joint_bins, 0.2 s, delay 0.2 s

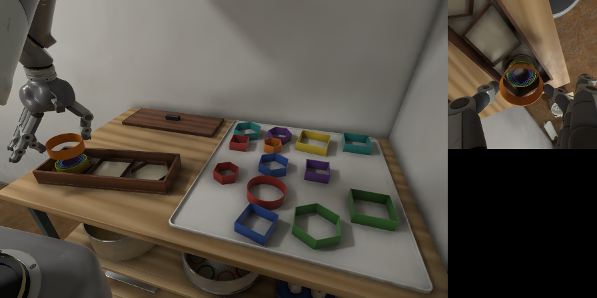R joints 11 40 57 110 -54 55 -95, 495 310 116, 2 12 -99, -82 57 5, 88, tips 0 -58 176, 30 112 168, 0 53 178, -30 108 170. Torso joints 749. Base. Camera 15 -272 458, 82 21 -53, 24 -97 -2

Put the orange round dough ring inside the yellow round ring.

123 132 124 124 126 133 127 123 128 128 128 128 128 128 128 128 128 128 128 128 128 128 128 128
